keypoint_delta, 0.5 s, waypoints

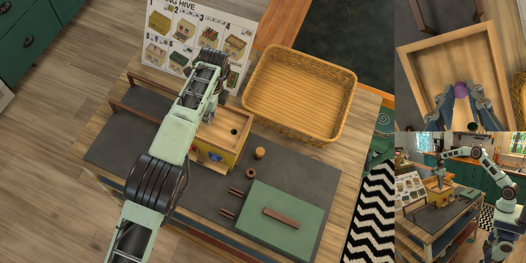R 35 936 490, 0 100 0, 44 0 90, 22. Base. Camera 1131, 0 91 42, 100 0 0

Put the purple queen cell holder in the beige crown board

R500511500509500520490500480 B500500500
